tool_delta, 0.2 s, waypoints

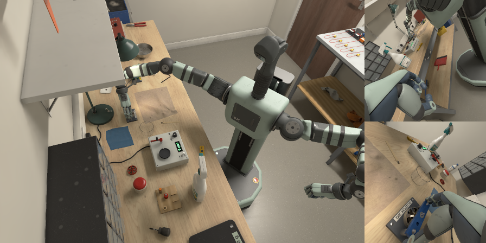R -291 1066 915, 0 100 0, 31 0 -95, 81, tips 13 -14 101, 17 90 104, 3 93 104, -10 93 101. L 583 999 390, 0 100 1, 94 0 -35, 6, tips 14 -26 90, 15 -53 92, 5 -36 63, -9 -34 56. Base. Camera 1115, 2 79 62, 100 -2 0

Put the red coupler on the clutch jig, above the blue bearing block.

R500506477500500500500t500500500i500503498m500500500r500500500 L500500500500500500499t500500500i500500500m500500499r500500500 B500500500
